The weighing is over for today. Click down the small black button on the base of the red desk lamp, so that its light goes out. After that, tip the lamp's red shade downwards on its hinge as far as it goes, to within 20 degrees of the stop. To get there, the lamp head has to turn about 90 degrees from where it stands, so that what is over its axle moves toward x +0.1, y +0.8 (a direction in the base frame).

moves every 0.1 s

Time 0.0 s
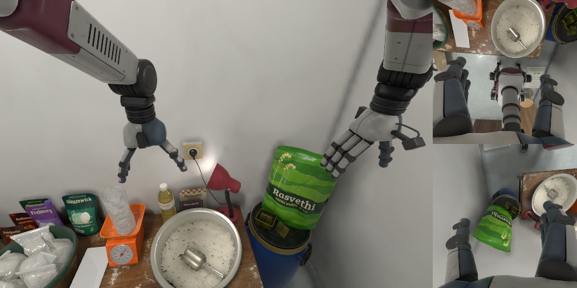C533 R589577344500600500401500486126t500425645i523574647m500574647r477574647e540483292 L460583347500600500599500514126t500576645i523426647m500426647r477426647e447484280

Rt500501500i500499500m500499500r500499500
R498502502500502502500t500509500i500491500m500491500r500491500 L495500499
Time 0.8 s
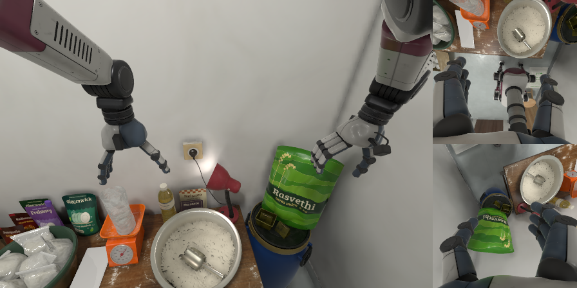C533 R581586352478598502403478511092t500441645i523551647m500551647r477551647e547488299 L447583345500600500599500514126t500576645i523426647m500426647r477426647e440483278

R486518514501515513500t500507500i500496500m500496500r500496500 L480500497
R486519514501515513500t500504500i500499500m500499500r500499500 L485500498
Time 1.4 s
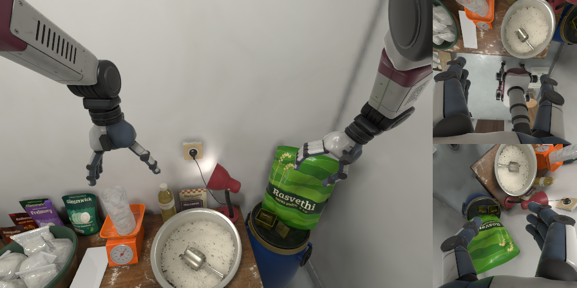C533 R571598361454588513421453540080t500449645i523547647m500547647r477547647e558495305 L442583345500600500599500514126t500576645i523426647m500426647r477426647e437482277

R486518514501515514500t500501500i500501500m500501500r500501500
R485519513500514513500
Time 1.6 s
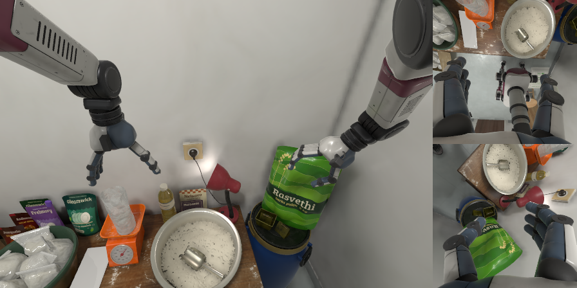C533 R568602364447583519431446548073t500454645i523545647m500545647r477545647e563498308 L442583345500600500599500514126t500576645i523426647m500426647r477426647e437482278

R485519514500514513500
R485519514501515513500
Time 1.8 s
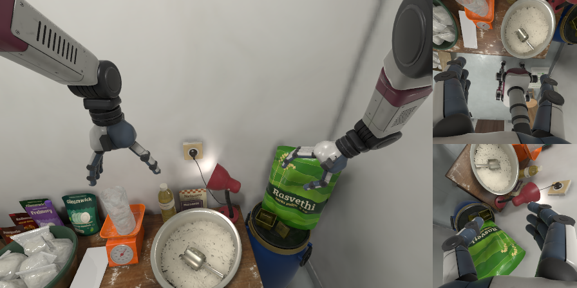C533 R565605367442578524442440555079t500451645i523548647m500548647r477548647e566501309 L442583345500600500599500514126t500576645i523426647m500426647r477426647e437482278

R486518514501515513500
R486518513500515513500
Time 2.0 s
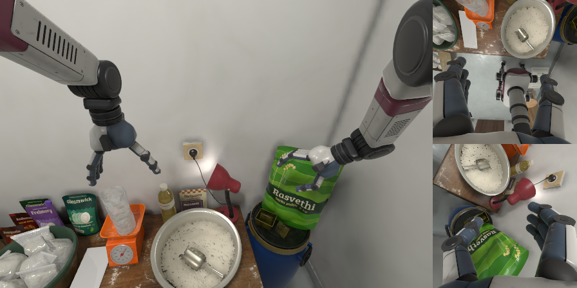C533 R562609370438572531454435561080t500450645i523548647m500548647r477548647e569504311 L442583345500600500599500514126t500576645i523426647m500426647r477426647e437482278

R485519513500515513500
R485519514501515513500
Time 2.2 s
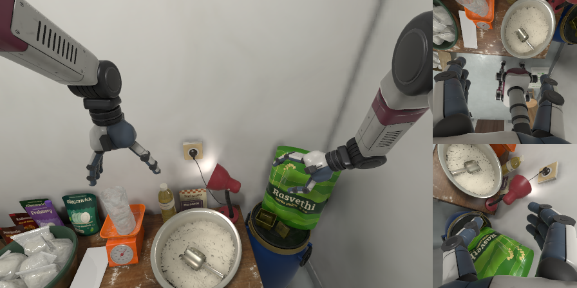C533 R558613373435566538468431565081t500450645i523548647m500548647r477548647e572508312 L442583345500600500599500514126t500576645i523426647m500426647r477426647e437482278

R485519514501514513500
R485519513500514513500
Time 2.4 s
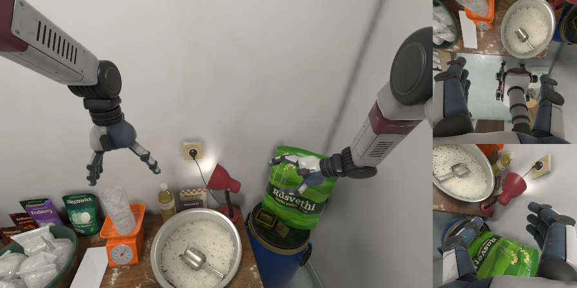C533 R555617377433560544481429568081t500450645i523548647m500548647r477548647e575513314 L442583345500600500599500514126t500576645i523426647m500426647r477426647e437482278

R485519513500515513500
R484519513501515513500
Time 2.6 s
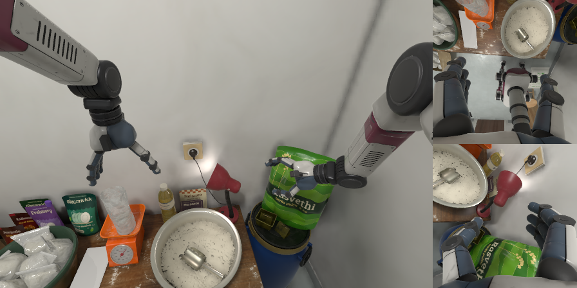C533 R552621380433553552496428569081t500450645i523548647m500548647r477548647e577518315 L442583345500600500599500514126t500576645i523426647m500426647r477426647e437482278

R484519513501515512500
R484519514500515512500
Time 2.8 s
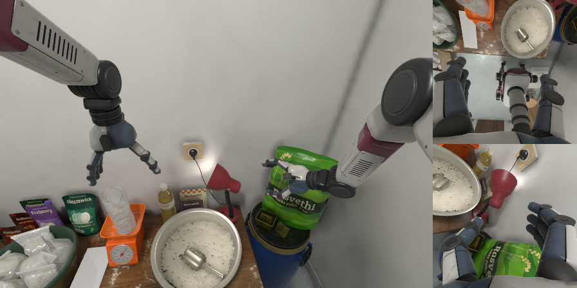C533 R548625383435547559510428569081t500450645i523548647m500548647r477548647e579523317 L442583345500600500599500514126t500576645i523426647m500426647r477426647e437482278

R484519514500515513500
R484519514500515513500
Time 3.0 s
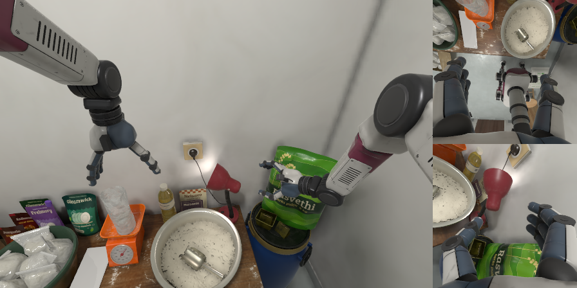C533 R545629386437541566524430567081t500450645i523548647m500548647r477548647e579529318 L442583345500600500599500514126t500576645i523426647m500426647r477426647e437482278

R484519514501515513500
R483519514501515513500
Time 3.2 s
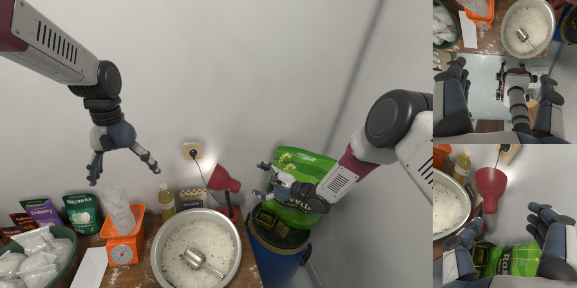C533 R542633389441535573538433564081t500450645i523548647m500548647r477548647e579536319 L442583345500600500599500514126t500576645i523426647m500426647r477426647e437482278

R483519514501515513500
R486517512500512511500
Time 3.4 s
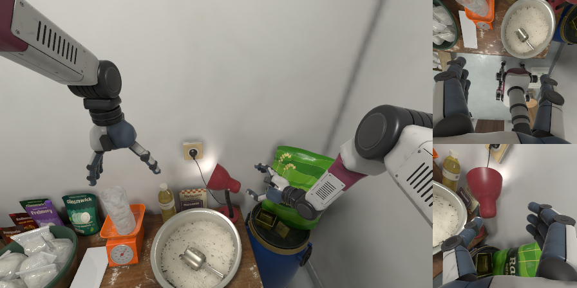C533 R539635392445531577548436560081t500450645i523548647m500548647r477548647e578543320 L442583345500600500599500514126t500576645i523426647m500426647r477426647e437482278

R489512509500509508500
R493506505500505504500
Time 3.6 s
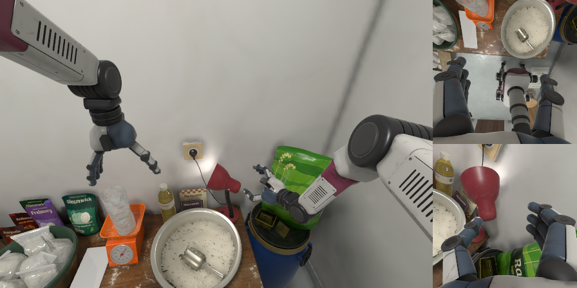C533 R537638394449527581557440556081t500450645i523548647m500548647r477548647e577547320 L442583345500600500599500514126t500576645i523426647m500426647r477426647e437482278

hold
R499501500
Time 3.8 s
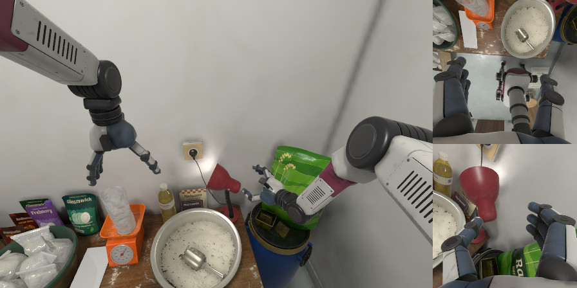C533 R537639394449527582557440556081t500450645i523548647m500548647r477548647e576548320 L442583345500600500599500514126t500576645i523426647m500426647r477426647e437482278

hold
hold
R500500500 L500501500
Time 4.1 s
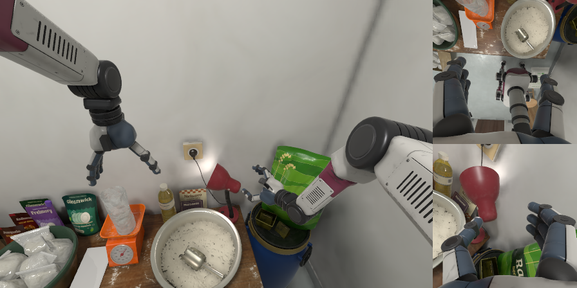C533 R536639394449527582557440556081t500450645i523548647m500548647r477548647e576549320 L442583345500600500599500514126t500576645i523426647m500426647r477426647e437482278

R500505500e502505501 L500505500e502504501
R500512500e503511503 L500511501e507509503
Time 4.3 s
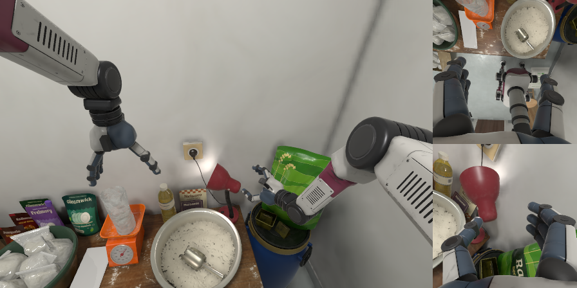C533 R536639394449527582557440556081t500450645i523548647m500548647r477548647e576549320 L442583344500600500599500514126t500576645i523426647m500426647r477426647e437482278

R500520500e503517506 L500518501499500500500e510514504
R500524500499500500500e503520508 L500523501e511517506
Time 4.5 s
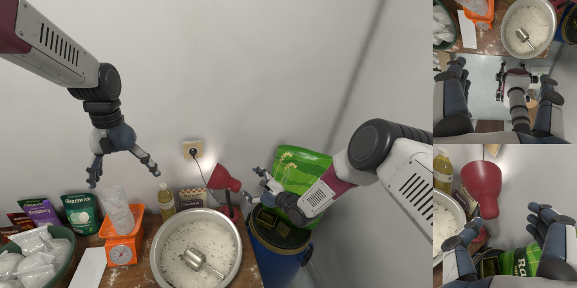C533 R537640392449528582557440556081t500450645i523548647m500548647r477548647e577549319 L442584343500600499599500514126t500576645i523426647m500426647r477426647e440482277

R500529499e502525509 L500528501499500500500e510520508
R500527500e502524510 L500527501e508519508
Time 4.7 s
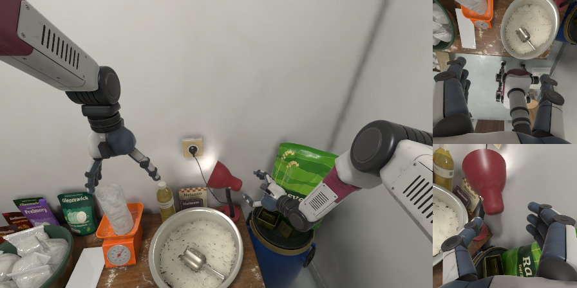C533 R537642389449528581557440556081t500450645i523548647m500548647r477548647e578550318 L443586340500600499599500514126t500576645i523426647m500426647r477426647e442481276

R501527499e503524511 L500526501499500500500e506518508
R500524499500500500500e504521511 L500524500e505517507
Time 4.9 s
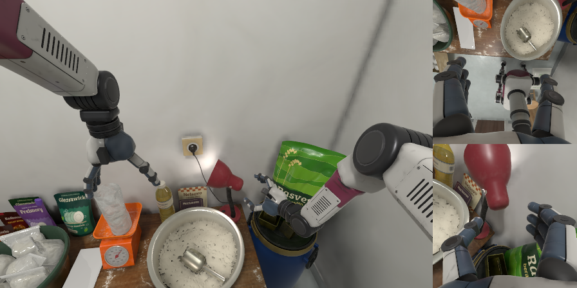C533 R538643385450529581557440556081t500450645i523548647m500548647r477548647e579550317 L443587336500600498599500514126t500576645i523426647m500426647r477426647e444481274

R500522500e504519512 L500521500e505515506
R500521500499500500500e504518513 L500521500e504515506
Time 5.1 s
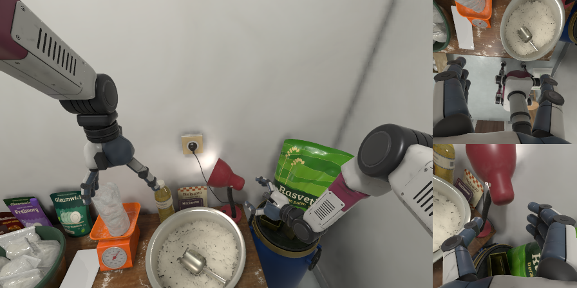C533 R538643381450529581557440557081t500450645i523548647m500548647r477548647e580550316 L444587332500600498599500514126t500576645i523426647m500426647r477426647e446479271

R500522500e504519513 L500522500e504516506
R500521500e504519513 L500522501499500500500e503517507
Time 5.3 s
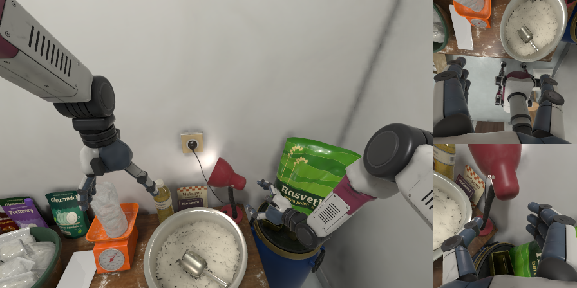C533 R539643378450530581557441557081t500450645i523548647m500548647r477548647e581550315 L444587329500600498599500514126t500576645i523426647m500426647r477426647e447479269

R500521500e504520514 L500527502497500499500e502520512
R500522500e505521514 L499540503495500499500e499529523
